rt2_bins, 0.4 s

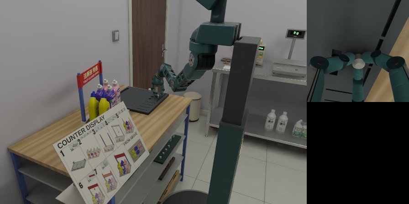R 504 -404 37, 0 0 -100, -98 22 0, 15, tips 0 -14 151, 14 8 151, -14 8 152. Base. Camera -205 1092 718, 41 -82 -41, -89 -45 2

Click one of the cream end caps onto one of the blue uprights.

0 152 152 150 128 128 142 230 128 128 128 128 128 128 128 128 128 128 128 128
